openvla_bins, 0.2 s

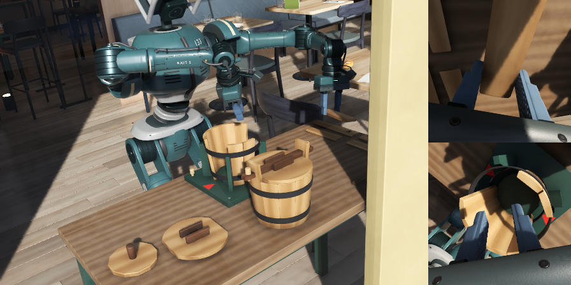R 78 -91 1416, 26 70 66, -6 70 -72, 30. L 397 -109 1595, 3 96 29, -95 12 -28, 39. Base. Camera 756, -11 -91 -41

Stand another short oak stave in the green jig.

138 104 141 166 153 127 69 84 116 130 104 176 154 67 128 128 128
